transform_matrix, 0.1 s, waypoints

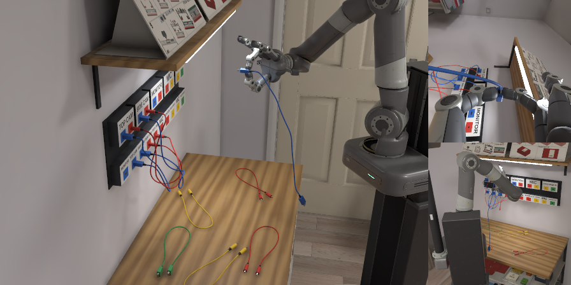R 469 -215 1356, 92 38 6, -5 -3 100, 5, tips 0 -15 156, 30 95 177, 0 13 160, -30 100 175. Base. Camera 1164 1232 1852, -34 -84 -42, -93 37 1
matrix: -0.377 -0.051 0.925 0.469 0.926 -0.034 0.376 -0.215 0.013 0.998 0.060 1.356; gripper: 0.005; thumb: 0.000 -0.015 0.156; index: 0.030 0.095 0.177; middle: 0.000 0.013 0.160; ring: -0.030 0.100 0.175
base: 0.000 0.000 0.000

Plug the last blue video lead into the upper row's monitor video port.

matrix: -0.383 -0.051 0.922 0.454 0.924 -0.035 0.381 -0.205 0.013 0.998 0.061 1.358; gripper: 0.000; thumb: 0.000 0.000 0.148; middle: 0.000 -0.017 0.137; ring: -0.030 0.099 0.175
base: 0.000 0.000 -0.001
